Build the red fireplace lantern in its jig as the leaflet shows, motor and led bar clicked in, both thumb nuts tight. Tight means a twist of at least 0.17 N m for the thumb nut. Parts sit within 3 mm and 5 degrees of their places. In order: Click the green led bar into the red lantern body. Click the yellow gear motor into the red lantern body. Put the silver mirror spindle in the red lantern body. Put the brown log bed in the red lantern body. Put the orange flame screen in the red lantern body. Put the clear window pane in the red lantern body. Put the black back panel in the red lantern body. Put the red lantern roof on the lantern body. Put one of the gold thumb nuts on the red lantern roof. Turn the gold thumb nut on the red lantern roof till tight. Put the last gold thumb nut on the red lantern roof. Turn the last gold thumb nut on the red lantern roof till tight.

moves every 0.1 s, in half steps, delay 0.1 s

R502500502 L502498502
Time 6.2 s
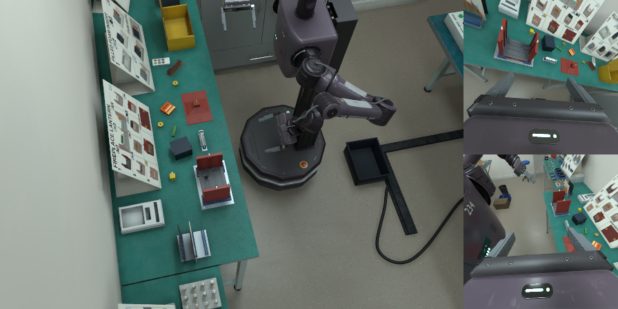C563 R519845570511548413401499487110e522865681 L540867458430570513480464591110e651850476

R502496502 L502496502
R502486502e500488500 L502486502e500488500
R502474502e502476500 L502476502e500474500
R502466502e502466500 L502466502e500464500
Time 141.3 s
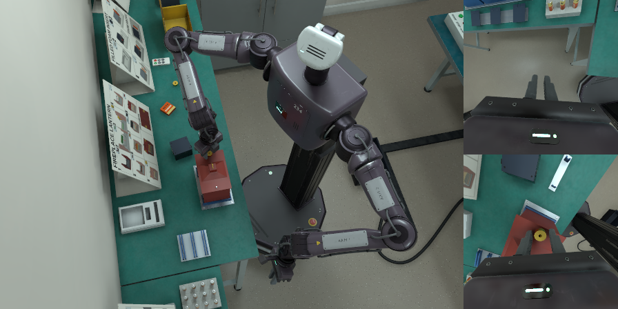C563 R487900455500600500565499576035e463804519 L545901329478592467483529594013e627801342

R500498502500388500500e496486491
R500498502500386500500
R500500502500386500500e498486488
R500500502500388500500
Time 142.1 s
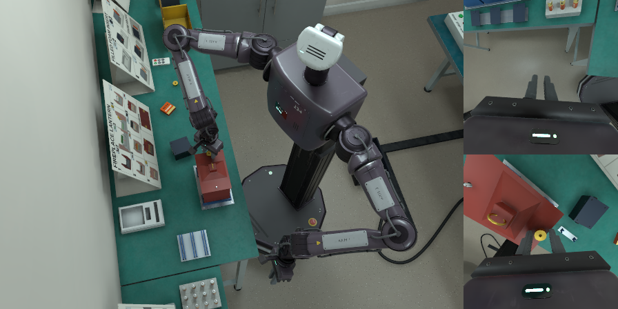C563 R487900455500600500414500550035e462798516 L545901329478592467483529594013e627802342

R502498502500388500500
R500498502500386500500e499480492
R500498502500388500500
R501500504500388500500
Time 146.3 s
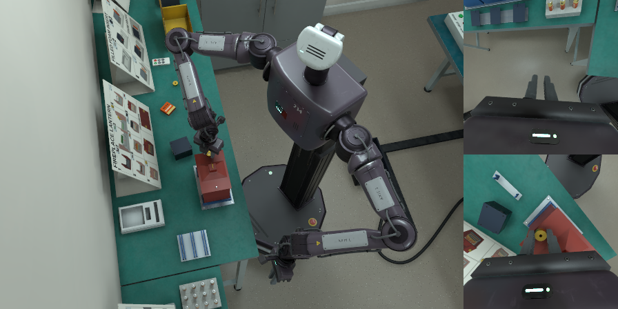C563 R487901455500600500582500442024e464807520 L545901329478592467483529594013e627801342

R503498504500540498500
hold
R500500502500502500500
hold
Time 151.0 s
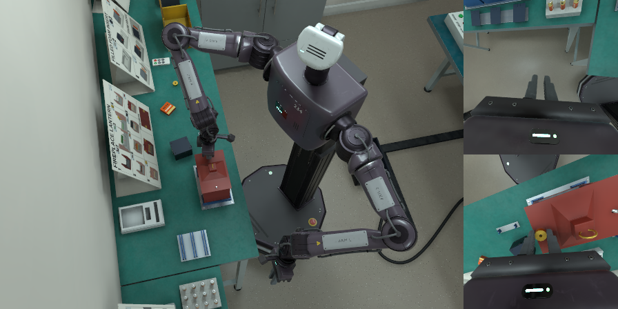C563 R487900455500600500492500400024e462791512 L545901329478592467483529594013e627801342

R501500504500584500500
R501500504500584500500
R501500504500586500500
R501500504500586500500e500510502
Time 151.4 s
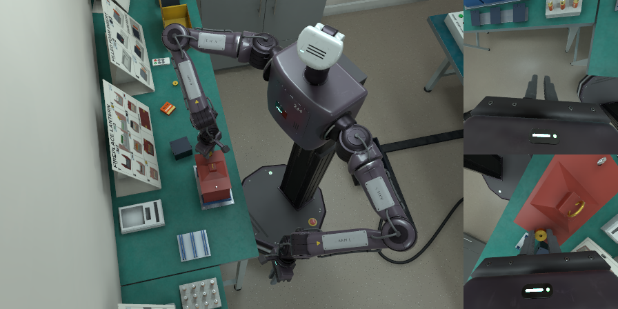C563 R487901455500600500434500425024e462794514 L545901329478592467483529594013e627801342

R501500504500586500500
R501500504500586500500
R501500504500586500500
R501500504500586500500e498508502
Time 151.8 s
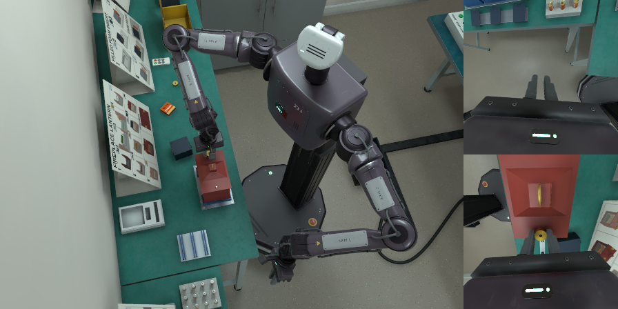C563 R487901455500600500402500481024e462797515 L545901329478592467483529594013e627801342

R501500504500584500500
R501500504500584500500
R501500504500586500500
R501500504500586500500e500506500
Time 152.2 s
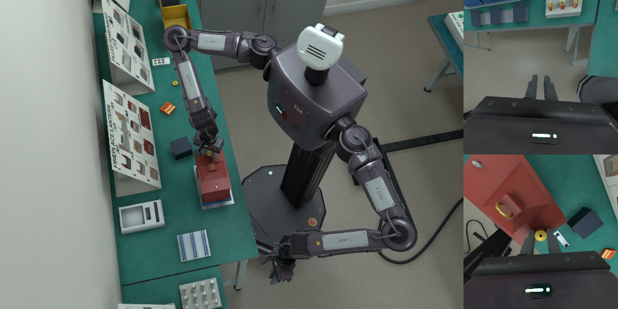C563 R487901455500600500411500545024e462799517 L545901329478592468483529594013e627801342

R501500504500586500500
R503500504500586500500
R503500504500584500500
R503500504500584500500
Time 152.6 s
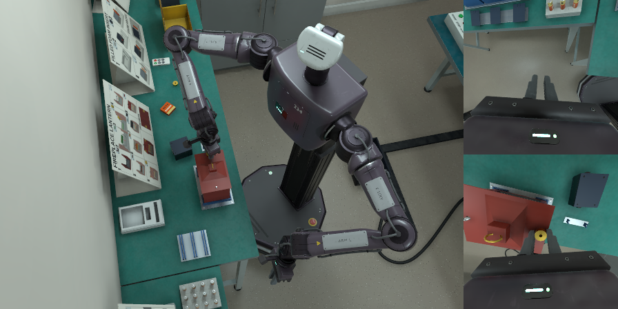C563 R487901455500600500458500591024e463801518 L545901329478592468483529594013e627802342

R503498504500586500500e500504500
R503498504500586500500
R503498504500584500500
R501498504500586500500
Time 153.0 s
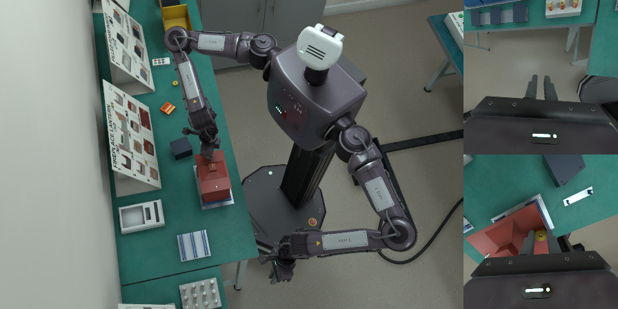C563 R487901455500600500523500597024e463803519 L545901329478592467483529594013e627802342

R500498502500586500500
R500498502500586500500
R500498502500584500500e500502498
R500498502500584500500
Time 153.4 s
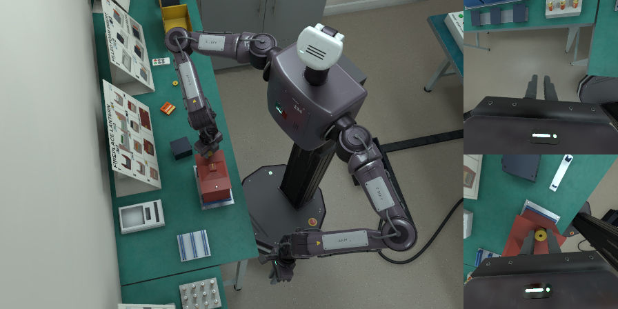C563 R487901455500600500578500563024e463806520 L545901329478592467483529594013e627802342

R500498502500586500500
R500498502500586500500
R500498502500586500500
R500498502500586500500e499496494
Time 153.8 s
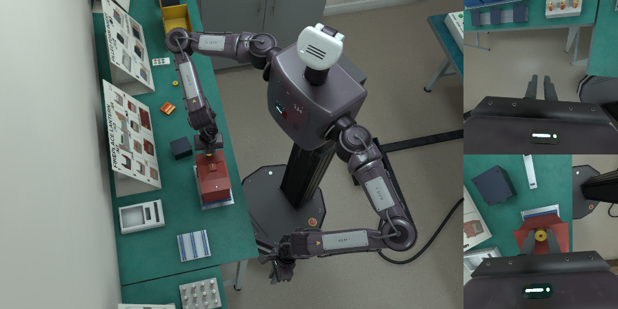C563 R487901455500600500600500503024e464807521 L545901329478592467483529594013e627802342

R500498502500588500500e496484491
R500500502500586500500
R500500502500574500500
R501500504500556500500
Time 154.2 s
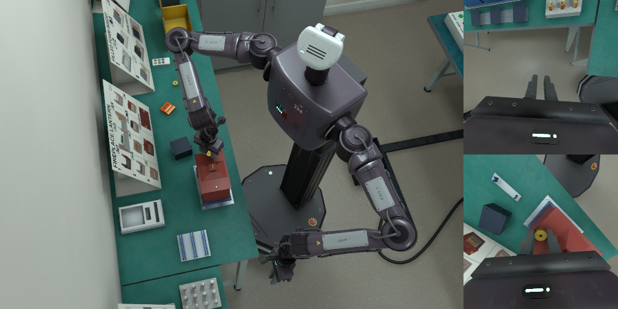C563 R487901455500600500581500441024e463806520 L545901329478592467483529594013e627802342

R501500504500538500500
R501500504500526500500
hold
hold
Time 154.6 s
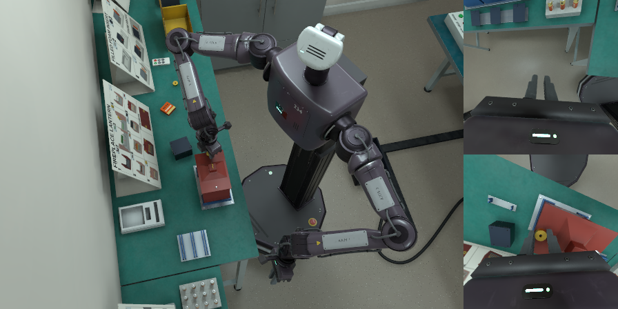C563 R487901455500600500559500419024e464808520 L545901329478592467483529594013e627802342

hold
R500500502500502500515
R500500502500502500510
hold
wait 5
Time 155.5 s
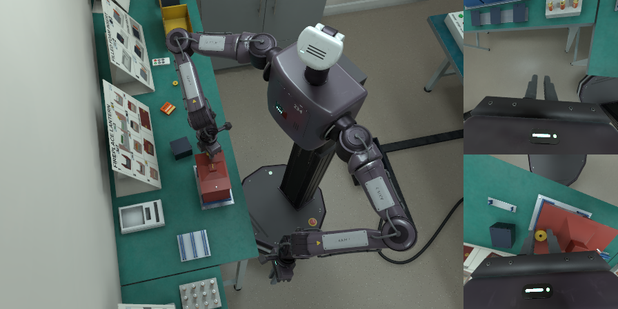C563 R487901455500600500558500418024e464808520 L545901329478592467483529594013e627802342

hold
hold
hold
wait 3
R501480504498496502514e498486502
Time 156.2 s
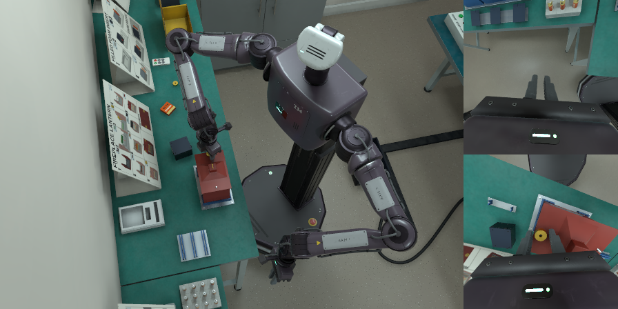C563 R487901455500600500557500418034e464808520 L545901329478592467483529594013e627802342

R497462507497492507500e497466505
R486460525493476516500e504458534
R476470547488460525500e522472573
R469492573493458530500e534490597
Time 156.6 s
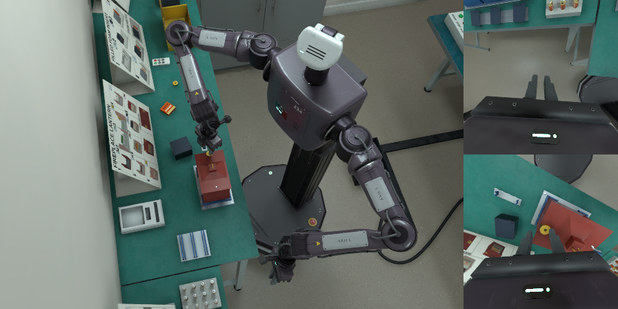C563 R485894458492600495568502427041e464802524 L545902328478592468483529594013e627801342

R462512590501462528500e551506609
R457524597507462525500
R457530597513460524500
R461530595518460521500
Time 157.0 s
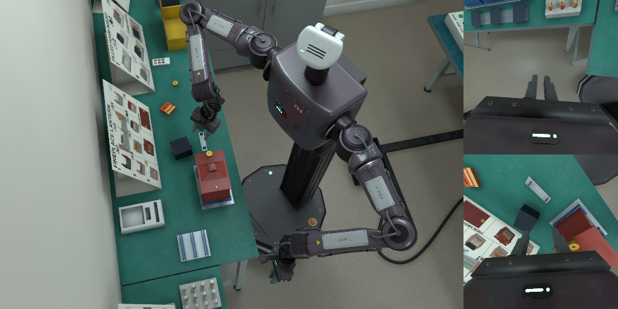C563 R476897478474596492585519451048e476801548 L545901329478592467483529594013e627802342

R463530596523462514500
R465530598526462507500
R465530596527460503500
R465530598527460501500
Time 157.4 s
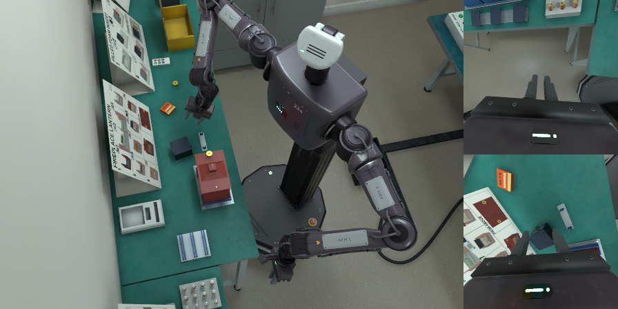C563 R468904499467594500593533482048e493799565 L545901329478592467483529594013e627802342

R465530598526462499500
R465530598526462497500e532492519
R465530596524462496500
R466530594521462494500
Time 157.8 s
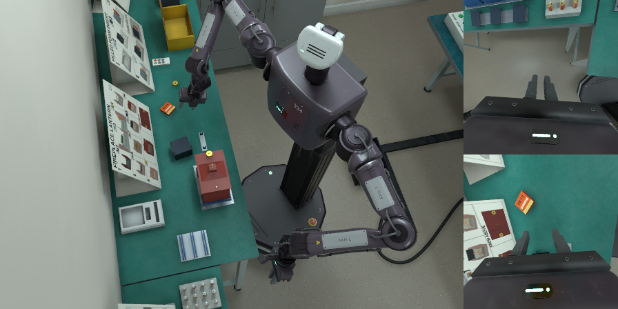C563 R459911521467594509594531516048e502796571 L545901329478592467483529594013e627802342

R469530595521460490500
R468530593516460485500
R468530593511460480500
R470530591504460475500
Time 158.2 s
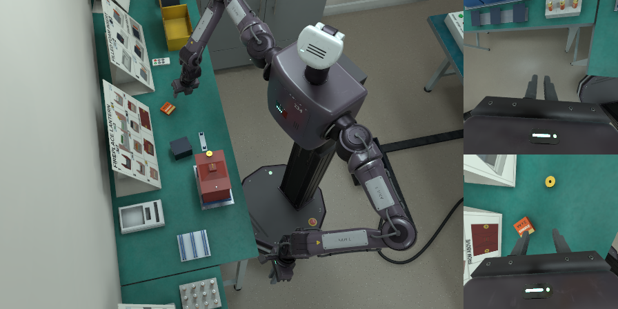C563 R452918542473596512586518547048e504794572 L545901329478592467483529594013e627802342

R474530588499460472500
R477528584495462470500
R479526575491466473500
R484518556492474481500
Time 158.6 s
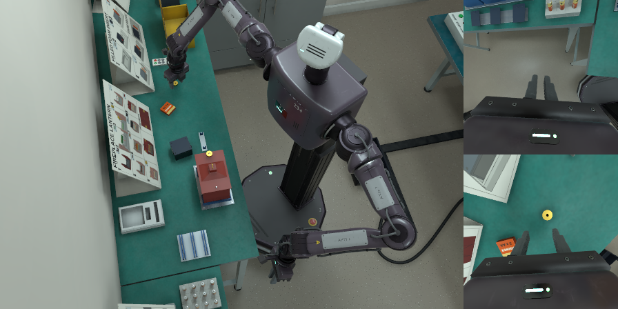C563 R446925561492600504570503571048e498796569 L545901329478592467483529594013e627802342

R491510538494482487500
R497504519497490492500
hold
hold
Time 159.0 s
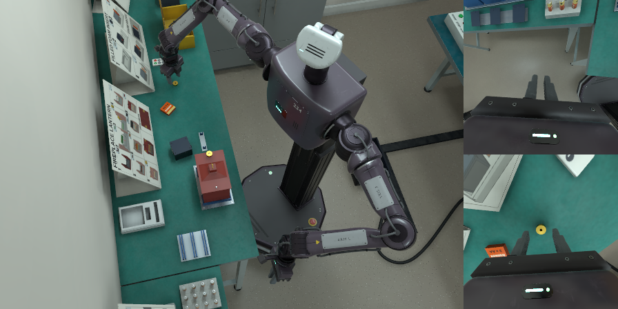C563 R443928569501600500561500579048e492800564 L545901329478592467483529594013e627802342

hold
hold
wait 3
R504496497
hold
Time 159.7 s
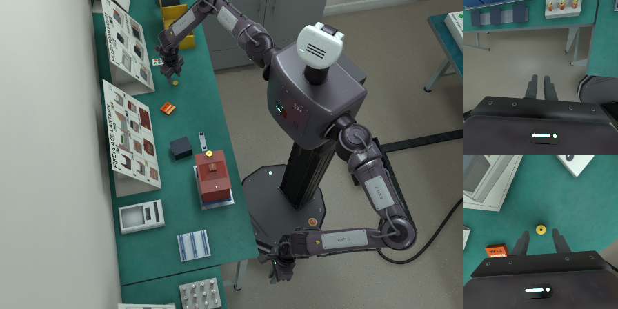C563 R443928569500600500561500579048e492800564 L545901329478592467483529594013e627802342

hold
hold
R506518497
R508534497
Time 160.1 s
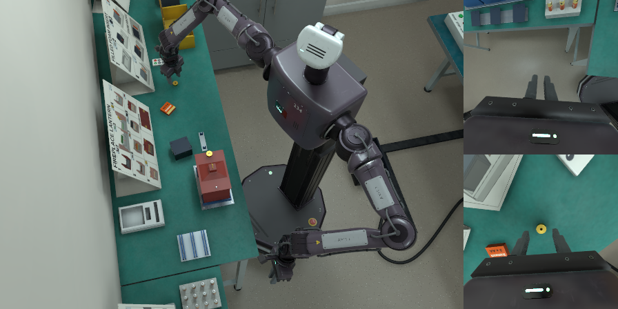C563 R443928568500600500562500579048e492800564 L545901329478592467483529594013e627802342

R506538497
R504532499
R504518499
hold
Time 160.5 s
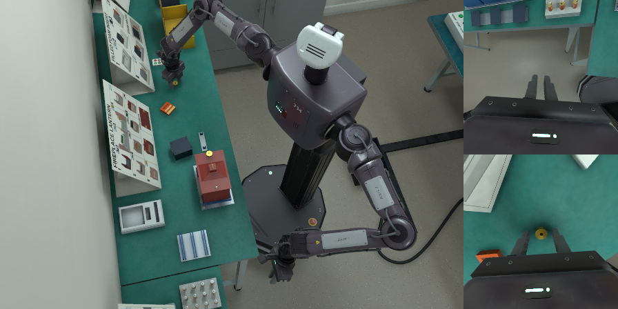C563 R444936568501600500561500579048e488804561 L545901329478592467483529594013e627802342

hold
R502498502500500500460
R502498500500500500460
R502498500500500502460
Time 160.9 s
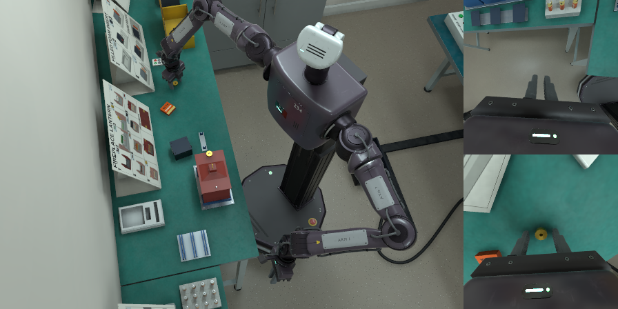C563 R444936568501600500561500579048e487804560 L545901329478592467483529594013e627802342

hold
R504498499500500500460
hold
R502498500
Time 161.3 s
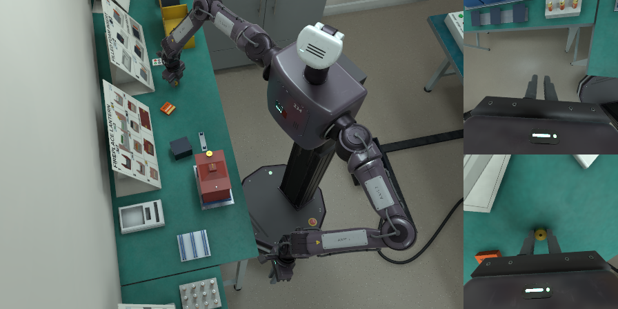C563 R444936568500600500561500579024e488804561 L545901329478592467483529594013e627802342

hold
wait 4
R502482498502496502500
R504468491503488506500
R512462465508472511500
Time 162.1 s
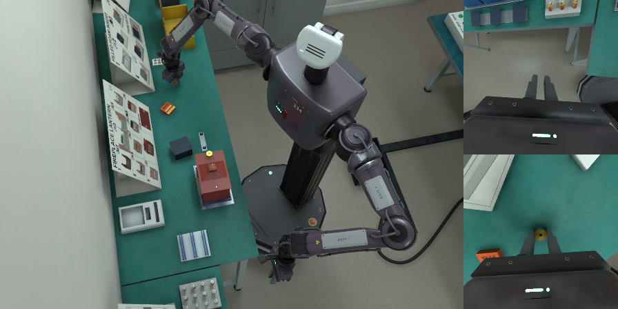C563 R444934567499600501559500580024e488803561 L545901329478592467483529594013e627802342

R521458437513458516500
R525454416513454518500
R528454407513456516500
R529456403513454514500
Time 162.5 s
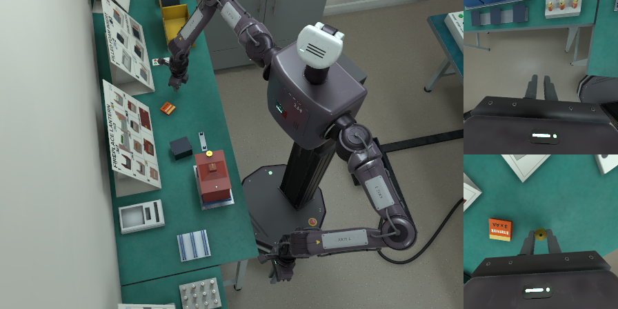C563 R448925552486599508532497595024e497796568 L545901329478592467483529594013e627802342

R529458403515450514500
R527458405515448514500e507500505
R529458405512448512500e502504502
R531458405511448506500e491508496
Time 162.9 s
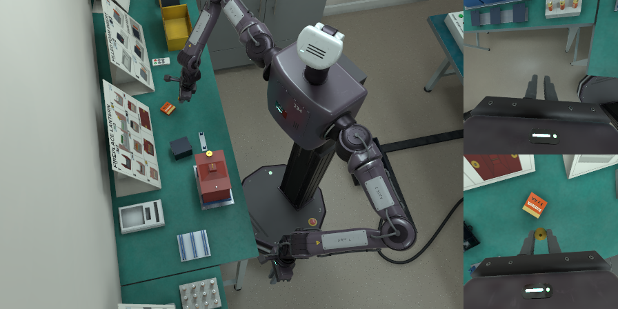C563 R454915531472595511495487599024e501794570 L545901329478592467483529594013e627802342

R533460402511448502500
R531460401508450501500
R531460403508450501500
R533458402506448501500
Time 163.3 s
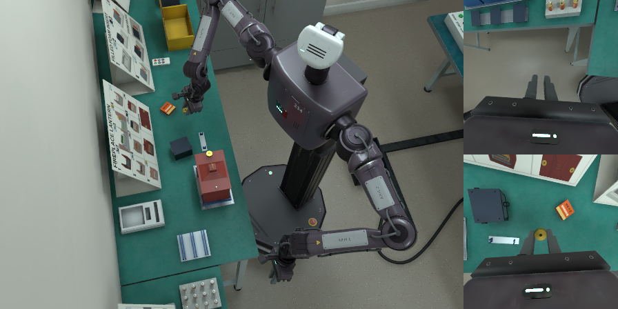C563 R461906509466594506457479588024e497796568 L545901329478592467483529594013e627801342

R533458402506448499500
R533460402506448499500
R533460402506448501500
R533458400506448501500
